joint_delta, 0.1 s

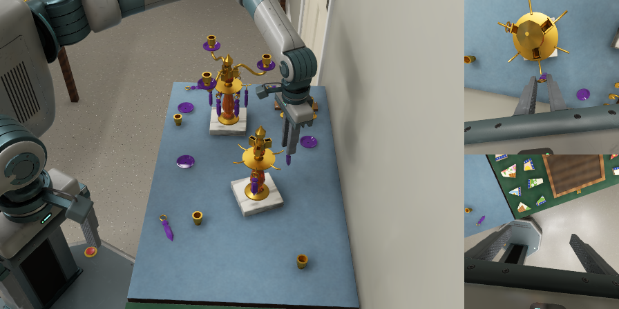R joints 109 47 -87 122 -70 97 -103, 478 -211 1180, 0 0 -100, 0 -100 0, 128. L joints 98 64 -115 100 90 -71 -96, 568 457 932, 0 0 -100, -75 66 0, 21. Torso joints 766. Base. Camera 893 -414 1821, -35 61 -71, 87 50 0

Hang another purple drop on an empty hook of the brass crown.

L497503498522490504521499 B500500500
